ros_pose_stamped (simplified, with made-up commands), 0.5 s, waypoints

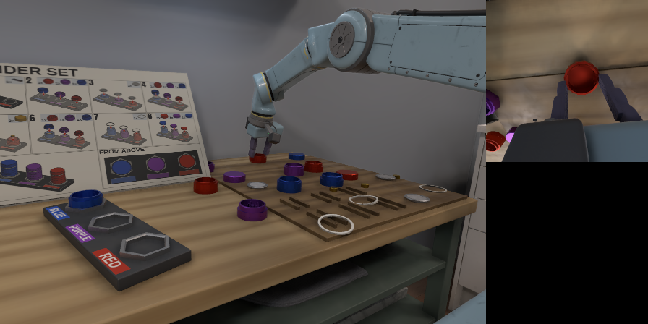R 825 -69 39, 28 3 -96, 9 -100 -1, 44. Base. Camera 73 430 206, 83 -51 -21, -52 -85 2
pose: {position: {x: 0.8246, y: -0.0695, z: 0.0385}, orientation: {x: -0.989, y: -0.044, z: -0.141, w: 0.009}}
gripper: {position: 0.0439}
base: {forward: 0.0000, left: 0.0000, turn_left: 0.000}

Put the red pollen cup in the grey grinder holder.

pose: {position: {x: 0.8087, y: -0.0487, z: 0.0655}, orientation: {x: -0.989, y: -0.045, z: -0.142, w: 0.010}}
gripper: {position: 0.0347}
base: {forward: 0.0000, left: 0.0003, turn_left: 0.000}
